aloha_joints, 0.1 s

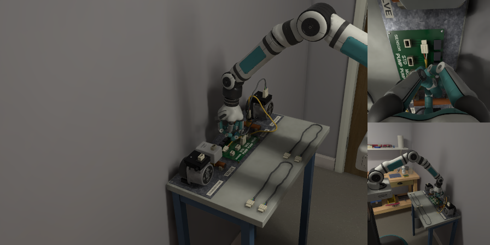R joints 3 58 78 11 43 46, 699 5 55, 4 13 -99, 55 -83 -9, 39, tips 0 28 100, -7 2 133, 16 22 108, -16 22 108, -16 -4 146. Torso joints 805. Base. Camera -17 1241 1010, 52 -68 -52, -82 -56 -9
[0.044, 1.004, 1.369, 0.194, 0.743, 0.805, 0.25, 0.000, 0.028, 0.100, -0.007, 0.002, 0.133, 0.016, 0.022, 0.108, -0.016, 0.022, 0.108, -0.016, -0.004, 0.146, 0.805, 0.000, 0.000, 0.000]

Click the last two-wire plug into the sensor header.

[0.045, 1.001, 1.380, 0.188, 0.738, 0.943, 0.25, 0.000, 0.028, 0.100, -0.007, 0.002, 0.133, 0.016, 0.022, 0.109, -0.016, 0.022, 0.109, -0.015, -0.004, 0.146, 0.805, 0.000, 0.000, 0.001]
